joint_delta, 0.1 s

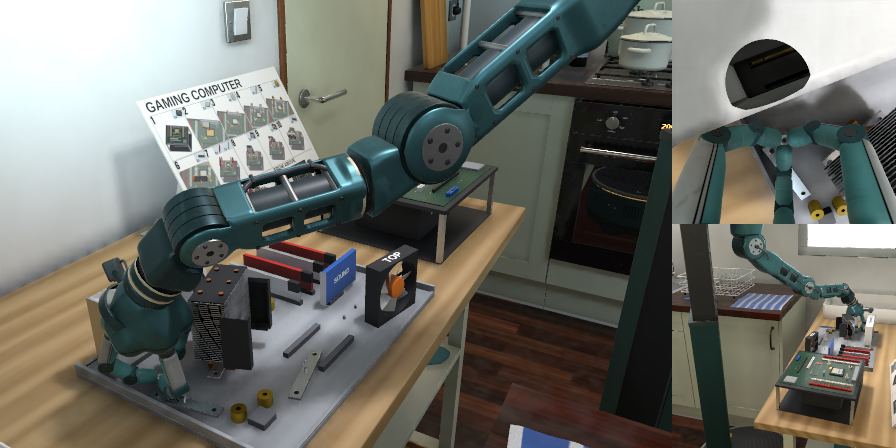R joints -23 48 36 -26 -49 -159, 644 171 14, 3 -22 -97, -99 -16 1, 8, tips 0 -12 136, 11 6 136, -10 6 136. Torso joints 675. Base. Camera 431 759 488, 0 -91 -41, -100 0 0

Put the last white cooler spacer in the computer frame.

R500498498498504502492t500503498i496497497m504497497 T520 B500500500
